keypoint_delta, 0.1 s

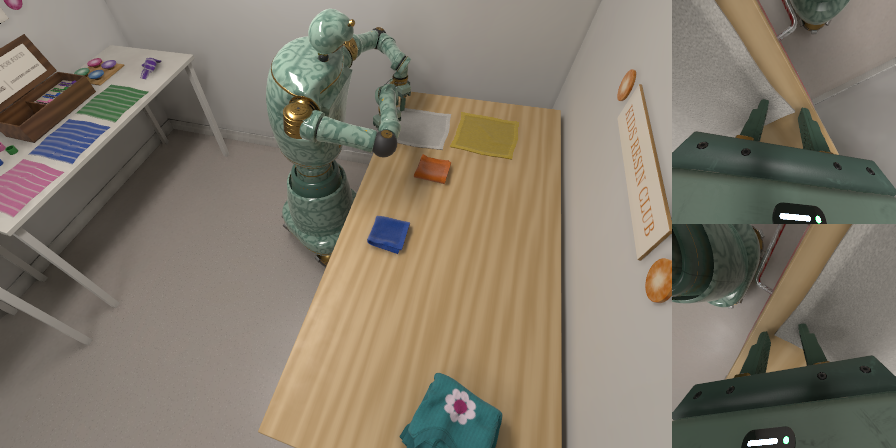R 138 1071 1276, 5 100 2, 90 -5 44, 40. L 211 1072 1490, 2 100 -4, -44 4 90, 43. Base. Camera 1894, -7 80 60, 100 8 0

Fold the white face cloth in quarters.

R500501500 L500502500 B500500500
